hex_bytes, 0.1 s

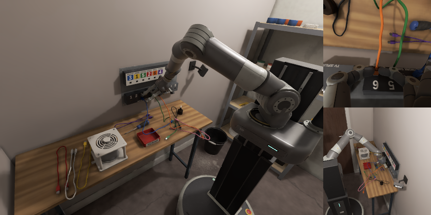R 12 574 1038, -31 90 31, -76 -4 -65, 8, tips 0 -18 157, 30 126 155, 0 13 160, -30 126 155. Base. Camera 1562, 4 55 84, 100 -7 0

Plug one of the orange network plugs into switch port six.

7D97F38137F78007EBFFF800800800800800800800800800800800800800800800
